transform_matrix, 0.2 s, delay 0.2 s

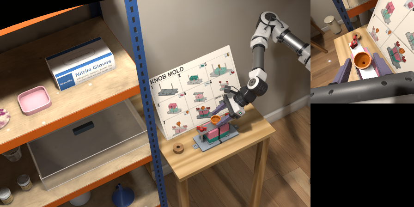R 669 263 131, 65 38 -65, 50 -86 0, 56. Base. Camera 405 1450 1611, 28 -61 -75, -94 -32 -9
matrix: 0.566 0.502 0.653 0.669 0.326 -0.865 0.382 0.263 0.757 -0.004 -0.653 0.131; gripper: 0.056
base: 0.000 0.000 0.000

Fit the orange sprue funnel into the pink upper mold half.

matrix: 0.565 0.504 0.653 0.638 0.327 -0.864 0.383 0.246 0.757 -0.003 -0.653 0.191
